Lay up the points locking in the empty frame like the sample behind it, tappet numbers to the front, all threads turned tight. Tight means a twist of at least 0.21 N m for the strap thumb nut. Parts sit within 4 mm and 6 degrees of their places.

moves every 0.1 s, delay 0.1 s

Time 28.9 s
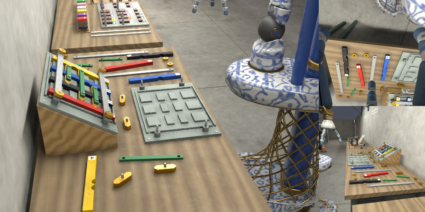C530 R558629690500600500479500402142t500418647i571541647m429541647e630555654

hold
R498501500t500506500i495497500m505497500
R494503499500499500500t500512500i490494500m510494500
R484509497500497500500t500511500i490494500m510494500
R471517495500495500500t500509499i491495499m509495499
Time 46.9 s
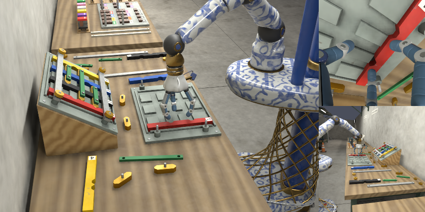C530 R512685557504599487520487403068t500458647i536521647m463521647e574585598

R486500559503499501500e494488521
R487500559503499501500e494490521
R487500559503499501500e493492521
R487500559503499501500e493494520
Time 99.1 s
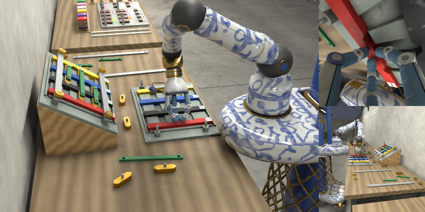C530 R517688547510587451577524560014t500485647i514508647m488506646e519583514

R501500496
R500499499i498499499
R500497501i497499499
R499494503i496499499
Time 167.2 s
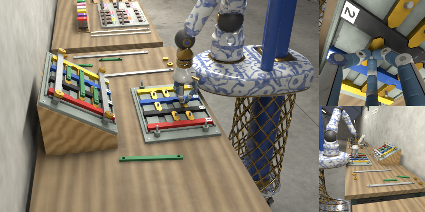C530 R521687579500600502402501478003t500490645i508505645m493505644e566557590

hold
R500500500t501509495i490493494m510494494
R500501500t500504498i495497497m504497497
R500500500t500499500i500500499m499500500
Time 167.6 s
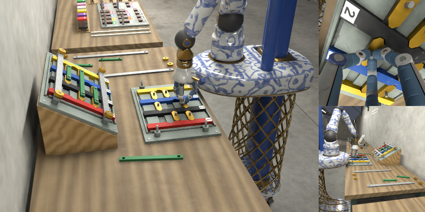C530 R521687579500600502402501478003t500490645i508505645m493505644e566557590

R500498500t500499500i501501500
R500496500
R500495500
R500494500
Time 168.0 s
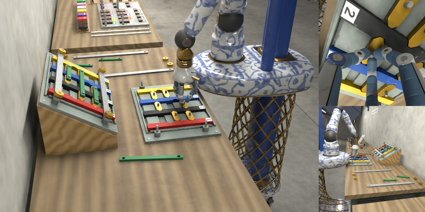C530 R521686579500600502402501478006t500488645i510506645m491505645e566556590

R500493501
R500493501t500499501i501500501m498501501
R500494500t500498501i502501501m497502501
Rt500498501i503501501m496502502
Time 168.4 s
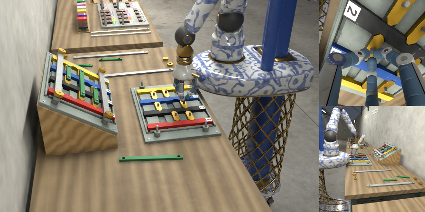C530 R521683579500600502402501478008t500487646i510506646m490506645e567555592

R500499500
Rt500499501m498501501
hold
R500499500t500499500
R499497500
R499495500
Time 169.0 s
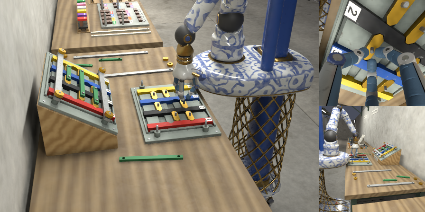C530 R521683579500600502402501478013t500485647i513507646m487507647e568555593

R500494500
R501494500
hold
hold
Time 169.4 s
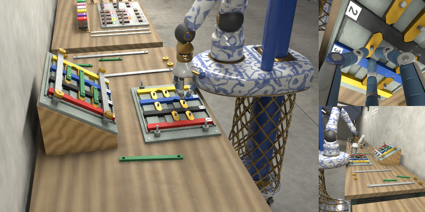C530 R521680579500600502402501478013t500485647i513507646m487507647e568554594

hold
Rt500497501i503502501m497502501
Rt500481506i517510506m483510506
Rt500462506i538522506m462522506
Rt500447501i549529500m451528500
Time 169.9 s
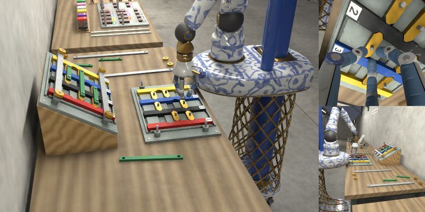C530 R521680579500600502402501478025t500479649i517510649m483510649e569554594

Rt500454494i542524494m459524494
Rt500471493
Rm489506496
hold
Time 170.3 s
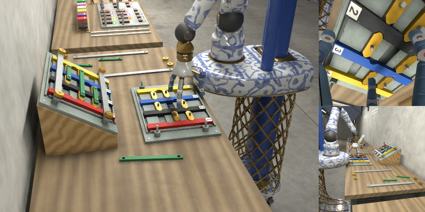C530 R521680579500600502402501478142t500420647i569540647m432540648e569554594

hold
R499500499500501500500t500502501i499500500m501500500
R498500495500503500500t500514500i494497500m506497500
R495500488500508500500t500513500i489494500m510494500
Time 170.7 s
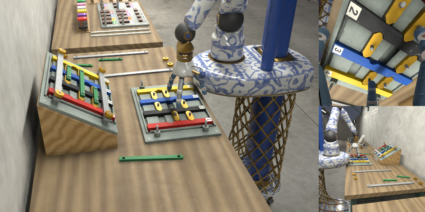C530 R521680579500600502402501479142t500420647i570540647m430540647e569554594

R493500482500512500500t500510499i490494499m509495499
R491500477500515500500t500506499i491495499m509495499e505513482
R490500474500517500500i490494500m509495500e506515480
R489500473500518500500t500505500i489494500m510494500e504516481
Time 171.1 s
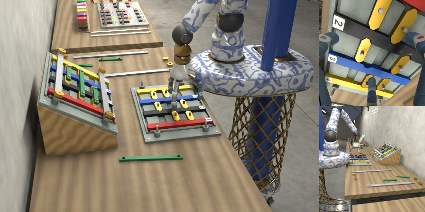C530 R517680570501600502400501498116t500434646i557533646m443533647e570560586

R489500473500518500500t500505500i489494500m510494500e503516482
R489500473499518501500t500507500i489494500m510494500e502516483
R489500473499517501500t500508500i489494499m510494500e501516484
R489500473500517500500t500508501i489494496m510494498e500517484
